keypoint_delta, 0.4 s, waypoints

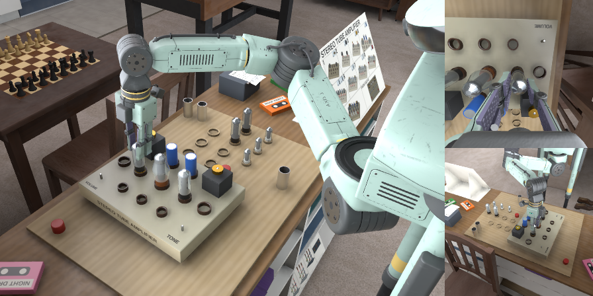R -185 632 787, -6 100 0, -80 -5 60, 28. Base. Camera 785, 2 62 78, 100 -4 0

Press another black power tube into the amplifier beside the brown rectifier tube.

R500515500491499506509500493 B500500500
